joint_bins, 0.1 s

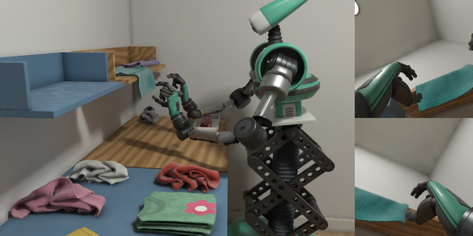R joints 34 33 -55 94 -123 -69 147, 550 -89 293, 89 24 38, -37 -11 92, 45, tips 15 17 124, 24 77 125, 6 77 125, -10 41 66, -21 39 59. L joints 31 37 -50 94 -125 -68 152, 555 130 283, 90 -24 36, 35 -8 -93, 45, tips 15 -17 124, 24 -77 125, 6 -77 125, -10 -40 66, -21 -39 59. Torso joints 238. Base. Camera 243 1557 511, 15 -96 -23, -99 -15 0

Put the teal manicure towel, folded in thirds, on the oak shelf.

128 128 128 128 128 128 128 120 128 128 128 128 128 128 128 128 128 128 128 128 128 128 128 129 128 128 127 128 128 129 120 128 128 128 128 128 128 128 128 128 128 128 128 128 128 128 128 128 128 128
